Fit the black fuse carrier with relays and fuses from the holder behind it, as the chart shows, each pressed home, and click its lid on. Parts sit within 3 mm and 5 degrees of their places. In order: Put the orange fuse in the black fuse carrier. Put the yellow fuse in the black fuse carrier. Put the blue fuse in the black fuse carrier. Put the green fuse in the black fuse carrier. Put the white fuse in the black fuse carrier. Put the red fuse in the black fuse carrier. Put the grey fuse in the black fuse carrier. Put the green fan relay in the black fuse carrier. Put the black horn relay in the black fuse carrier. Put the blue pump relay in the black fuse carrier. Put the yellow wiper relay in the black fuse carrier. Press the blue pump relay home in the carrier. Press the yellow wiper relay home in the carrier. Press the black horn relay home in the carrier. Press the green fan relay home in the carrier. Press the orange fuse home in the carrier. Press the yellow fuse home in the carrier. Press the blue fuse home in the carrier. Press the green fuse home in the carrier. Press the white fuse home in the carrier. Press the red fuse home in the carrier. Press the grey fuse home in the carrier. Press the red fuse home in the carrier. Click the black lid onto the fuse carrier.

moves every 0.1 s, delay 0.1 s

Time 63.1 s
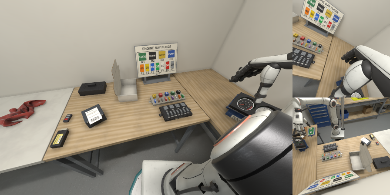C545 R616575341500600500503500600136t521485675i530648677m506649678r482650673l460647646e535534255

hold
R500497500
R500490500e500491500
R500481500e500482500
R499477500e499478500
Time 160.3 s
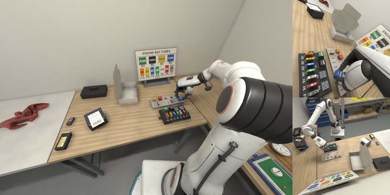C545 R563629381501600503408499540010t521544676i522586678m509564589r486560580l469559572e552539282

R509506488498466500500
R508510489498466500500
R506514491498470500500
R503518495497481500500
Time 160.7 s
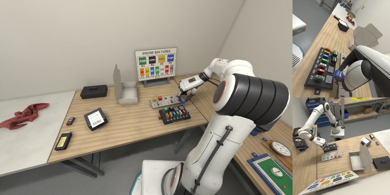C545 R567632376500600504400500490010t521544676i522586678m509564589r486560580l469559572e556544293

R501518497497490500500
R500511498
hold
R500499498
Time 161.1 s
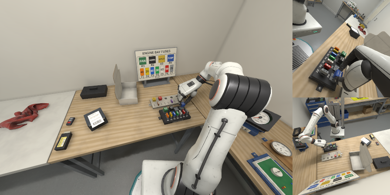C545 R568638375499600502403499477010t521544676i522586678m509564589r486560580l469559572e558546297

hold
R501500499
R503501499500501500500
R504503499500502501500
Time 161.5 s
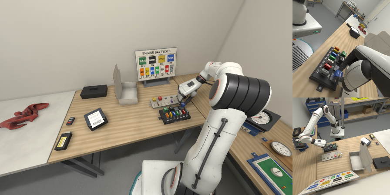C545 R568639375499600501403500477010t521544676i522586678m509564589r486560580l469559572e558546297

R502505499
R501506499
R500506499
R500505498
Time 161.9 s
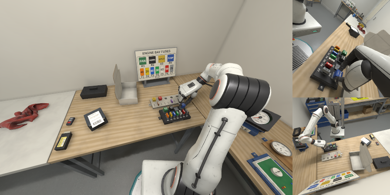C545 R569641375498600501402499479010t521544676i522586678m509564589r486560580l469559572e559547298

R500506498
R500508499
R500508499
hold
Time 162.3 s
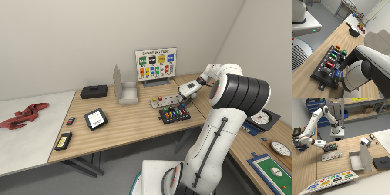C545 R569642376498600501402499479010t521544676i522586678m509564589r486560580l469559572e559547298

hold
R500506499
R500504499
R500503499
R500501499
R500499499
R499497499
R499495499
R500494499
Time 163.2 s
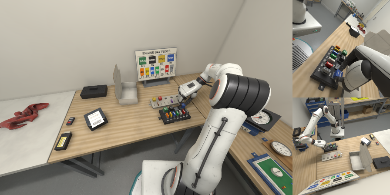C545 R569641375498600501402499479010t521544676i522586678m509564589r486560580l469559572e558547297

hold
hold
hold
R499501499500500501500
R498502499
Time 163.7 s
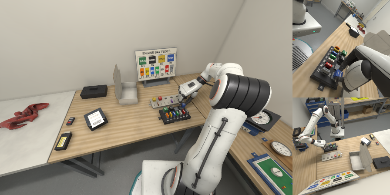C545 R569640375498600501402498479010t521544676i522586678m509564589r486560580l469559572e559547297

R498503499
R499503499
R499505499
R500506499
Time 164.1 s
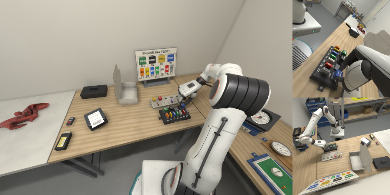C545 R568641376497600501402498479010t521544676i522586678m509564589r486560580l469559572e559547298

R500508499
R500510499
R500511499
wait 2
R500508499
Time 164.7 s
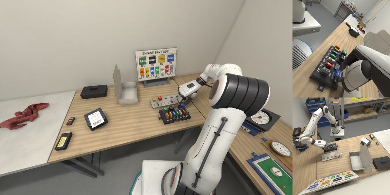C545 R568642376498600501402498479010t521544676i522586678m509564589r486560580l469559572e559547298

R500505499
R500503499
R500501499
hold
R500501499
R501501499
hold
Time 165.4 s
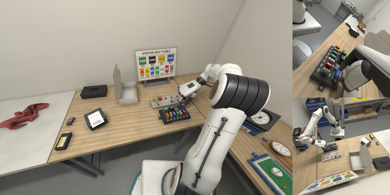C545 R568641376498600501402498479010t521544676i522586678m509564589r486560580l469559572e559547298

hold
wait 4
R500500498
hold
hold
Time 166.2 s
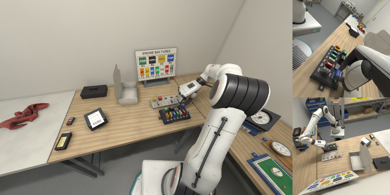C545 R568642375497600501402498479010t521544676i522586678m509564589r486560580l469559572e559547298

hold
R500502499
R500504499
R500506499
R500507499
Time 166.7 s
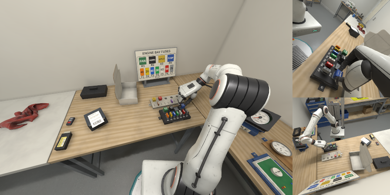C545 R568643376497600501402498479010t521544676i522586678m509564589r486560580l469559572e559547298

R500506499
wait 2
R500503499t502523493i503478492
R500501498t500501500i500499500
Rt500499500i500501500
R500500499t500499500i500501500
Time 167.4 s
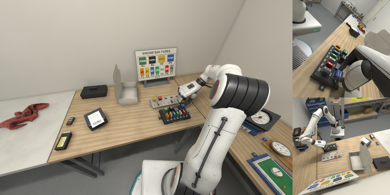C545 R568643375497600501402498479013t521542677i522588678m509564589r486560580l469559572e559547298

R500499499t501499500i500501500
R499496499t501498500i500502500
R499491499t501493500i500509500m500498504r500500504l500498504
R498485500t500493500m500499505r500498505
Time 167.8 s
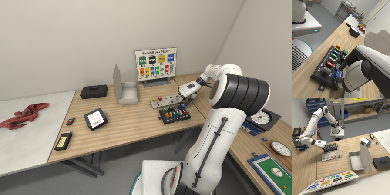C545 R568641375498600501402498479017t521539677i522591678m509564590r486560580l469559573e559547297

R491481503t500496500i499506500m500498510r500496506l501498508
R482480508t500500499m500499506r500498508l501498506
R469486515t500502500m500500504r500500506l501500505
R458494519m500500503r500500506l500500502
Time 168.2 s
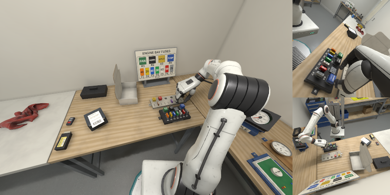C545 R560634379498600501402498479023t521536676i521597678m509562598r486557590l469556581e555546297

R454499521500499499500m500500503l500500503
R454499521m500500503r500500503
R454499521m500500503
R454499522501500500500m500500503
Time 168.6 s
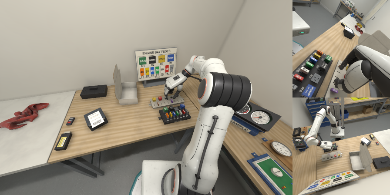C545 R540634389499600500403499478022t521536677i521597678m509561602r486557594l469556584e550548302

R454500522501499500500m500500503
R455502521m500501503
R460509518501500500500
R468517515501500500500
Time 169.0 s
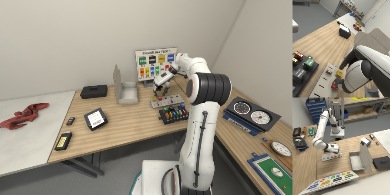C545 R521635398501600499403500477022t521536677i521597678m509562605r486557594l469556584e544552309

R483521508
R494519502
R500511499
hold
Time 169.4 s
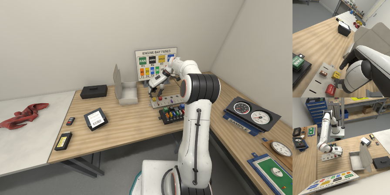C545 R516643400500600500403500477022t521536677i521597678m509562605r486557594l469556584e542554312

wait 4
R501499499
hold
R501499500
hold
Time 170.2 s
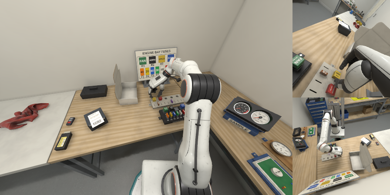C545 R516643400500600500403500477022t521536677i521597678m509562605r486557594l469556584e542554312

R501499499
hold
R498501499500501500500
R494506499500503500500
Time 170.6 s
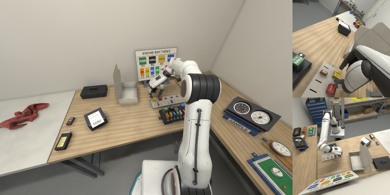C545 R516643400500600500403500477022t521536677i521597678m509562605r486557594l469556584e542554312

R493510499500504500500
R496511499500503500500
R499510499500502500500
R500509499
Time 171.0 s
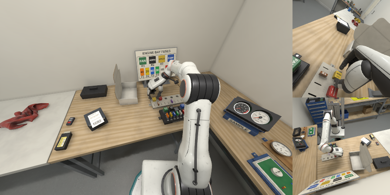C545 R514648400500600499402500482022t521536677i521597678m509562605r486557594l469556584e542554312

R500505499
R501502499
hold
hold
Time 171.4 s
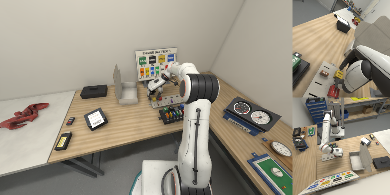C545 R514650400500600500402500482022t521537677i521597678m509562605r486557594l469556584e542554313

hold
Rt500505500i500494500
hold
Ri500493500
Rt500504500i500493500
R500499499t500504500i501493500
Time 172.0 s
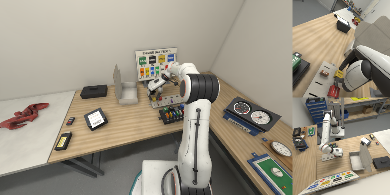C545 R514650400500600500402500482014t521541677i522591679m509562606r486557594l469556584e542554312

Rt500504500i501493500
Rt500508498i501490497m500500499r500500499l501500500
Rt502524492i504475490m500500496r500500496l501500497
Rt504540484i507462482m500499495l501501496
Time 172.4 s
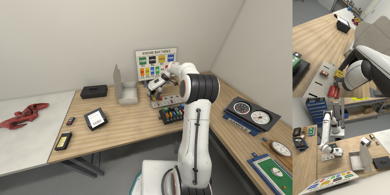C545 R514650400500600500402500482011t521542677i522587679m509562605r486557593l470556584e542554312

Rt505544481i508459480m500500495r500500496
Rt505544482i508458480m500500495r500500496l501501496
Rm500500496r500500496
Rm500500496r500501496l500501497
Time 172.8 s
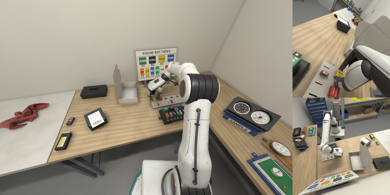C545 R514650400500600500402500482009t522544676i522586678m509562599r486557588l470557579e542554312

Rm500500496r500501496l500501497
hold
Rm500500496r499501496l500501497
R500495499m500500496r499501496l500501497
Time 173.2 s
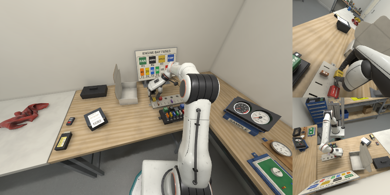C545 R514650400500600500402500482009t522544676i522586678m510562594r486558584l470558575e542554312

R500489499
R501480499m500501497r500502498
R501471499
R504462497500501500500
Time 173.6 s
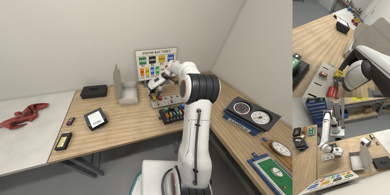C545 R514644400500600500402500482009t522544676i522586678m510563590r486560580l469559573e542552310

R509457493500503500500
R518464488500511500500
R526481483499522500500
R532494479499530501500
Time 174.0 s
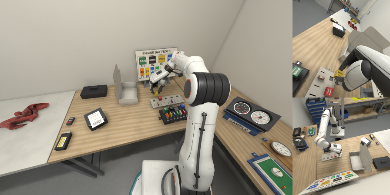C545 R520629397500600500400500494010t522544676i522586678m510564589r486560580l469559573e544545299

R532499478499532500500
R532500478500533500500
R531500479500533500500
R532499478500532499500
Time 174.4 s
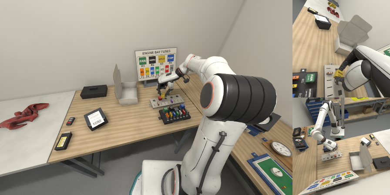C545 R534628388499600499409499542010t522544676i522586678m510564589r486560580l469559573e544537279

R532499478500533499500
R532500479500533499500
R531501479500532499500
R529507481500531499500
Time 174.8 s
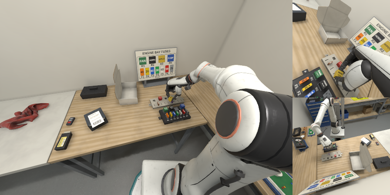C545 R548628379497600499441499580010t522544676i522586678m510564589r486560580l469559573e540534260

R525516483500530499500
R518523488500523498500
R507522495500512498500
R501517499
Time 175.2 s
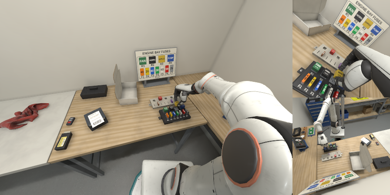C545 R557635374497600500476499597010t522544676i522586678m510564589r486560580l469559573e537534253

R500508500
hold
hold
hold
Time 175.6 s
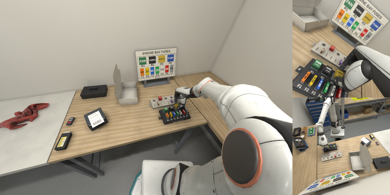C545 R557639374498600500477499597010t522544676i522586678m510564589r486560580l469559573e537534253

hold
R499499500
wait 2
Rt506543482i508459481r499501499
hold
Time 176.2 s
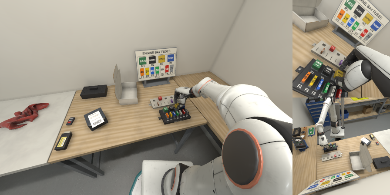C545 R557639374498600500477499597010t522544676i522586678m510564589r486560580l469559573e537534253

hold
R501502499499501499500
R501504499499502498500
R500505499
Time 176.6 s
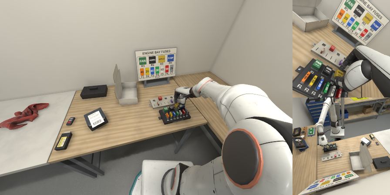C545 R557639374499600499478500598009t522544676i522586678m510564589r485561579l469559573e537534253

R500504499
R500505499
R501506499
R501507499
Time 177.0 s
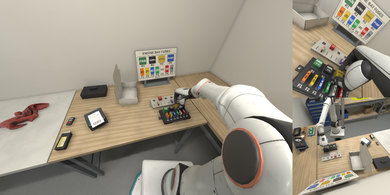C545 R557641373500600499479500598009t522544676i522586678m510564589r485561579l469559573e537534254

R500508499
R500507499
hold
hold
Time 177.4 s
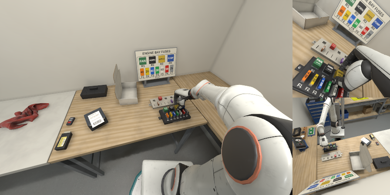C545 R557642374500600500479500598009t522544676i522586678m510564589r485561579l469559573e538534254

R500503499t503522493i504478492
R500501499t500499500i500499500
Ri500501500
R500500499t500498500i500501500
R500499499t500499500i500501500
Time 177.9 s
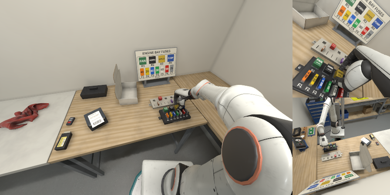C545 R557642373500600500479500598013t522542676i522589679m510564589r485561579l469559573e537534254

R500497500t500498500i499502500
R500491500t500493500i499508499m500498504r500498505l501498503
R501485499t500494500i500509499m500496506l501496505
R503480499502497502500t500496500i500506499m499499510r501496506l501497508
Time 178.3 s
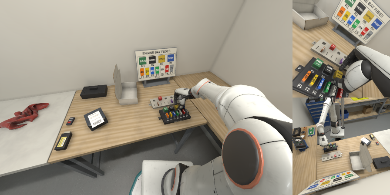C545 R557639373500600500479500598021t521536676i521596678m510561593r486559583l469557575e537534252

R505478499504494503500i500501500m499500506r500499507l500499505
R511483499505489505500t500501500m500500505l501500503
R518489500507486507500m500500503r500500506l501500502
R521495501507486508500m500500503r500500503l501500502
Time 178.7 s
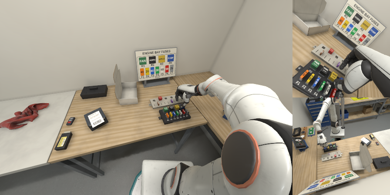C545 R561632373493600507464491593021t521536676i521597678m509560600r486557590l470556581e537534254

R520498501506488508500m500500503r500500503l500500503
R514500501504492505500m500500503r500500502
Rm500501503l500500502
R501500499
